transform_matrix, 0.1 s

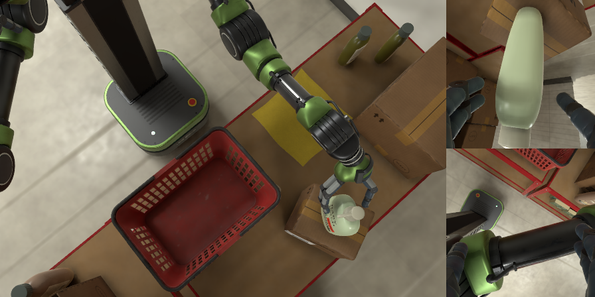R 220 -303 612, 18 -2 -98, 59 -80 12, 126, tips 0 -75 146, 12 74 147, -12 74 147. L 935 101 351, 54 -44 -72, 59 81 -6, 87, tips 0 53 145, 12 -52 147, -12 -51 147. Camera 784 -183 1358, -16 13 -98, 65 76 0
right matrix: 0.786 0.592 0.179 0.220 0.605 -0.796 -0.019 -0.303 0.131 0.123 -0.984 0.612; gripper: 0.126; thumb: 0.000 -0.075 0.146; index: 0.012 0.074 0.147; middle: -0.012 0.074 0.147
left matrix: -0.604 0.590 0.536 0.935 0.393 0.805 -0.444 0.101 -0.694 -0.057 -0.718 0.351; gripper: 0.087; thumb: 0.000 0.053 0.145; index: 0.012 -0.052 0.147; middle: -0.012 -0.051 0.147

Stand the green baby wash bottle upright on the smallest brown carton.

right matrix: 0.785 0.593 0.179 0.220 0.605 -0.796 -0.020 -0.303 0.131 0.124 -0.984 0.612
left matrix: -0.604 0.591 0.534 0.904 0.393 0.804 -0.446 0.126 -0.693 -0.059 -0.719 0.382; gripper: 0.088; index: 0.012 -0.052 0.146; middle: -0.012 -0.053 0.147
